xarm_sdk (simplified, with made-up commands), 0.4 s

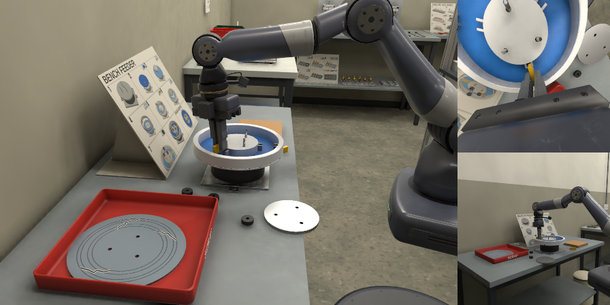R 579 251 111, -14 2 -99, -97 21 14, 7. Camera 216 1001 479, 37 -83 -42, -91 -42 1
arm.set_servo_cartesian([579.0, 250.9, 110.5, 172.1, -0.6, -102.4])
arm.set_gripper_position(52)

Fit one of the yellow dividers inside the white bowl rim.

arm.set_servo_cartesian([581.5, 250.0, 103.4, 172.1, -0.6, -102.4])
arm.set_gripper_position(0)
